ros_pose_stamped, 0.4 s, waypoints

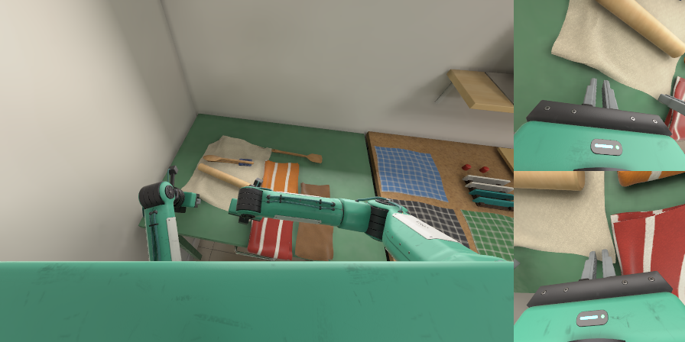R 414 49 797, 21 14 -97, -18 -97 -18, 11. L 461 236 819, 36 -22 -91, -18 -97 16, 12. Base. Head 0 55. Camera 125 0 1505, 57 0 -82, 0 -100 0
right_pose: {position: {x: 0.4135, y: 0.0491, z: 0.7971}, orientation: {x: -0.987, y: 0.099, z: -0.096, w: 0.080}}
right_gripper: {position: 0.0115}
left_pose: {position: {x: 0.4607, y: 0.2360, z: 0.8189}, orientation: {x: 0.974, y: -0.071, z: 0.190, w: 0.098}}
left_gripper: {position: 0.0119}
base: {forward: 0.0000, left: 0.0000, turn_left: 0.000}
head: {pan: 0.000, tilt: 0.961}

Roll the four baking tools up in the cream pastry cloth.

right_pose: {position: {x: 0.4124, y: 0.0485, z: 0.7945}, orientation: {x: -0.987, y: 0.099, z: -0.094, w: 0.079}}
right_gripper: {position: 0.0119}
left_pose: {position: {x: 0.4951, y: 0.2705, z: 0.8227}, orientation: {x: 0.978, y: -0.079, z: 0.187, w: 0.056}}
base: {forward: 0.0001, left: 0.0002, turn_left: 0.000}
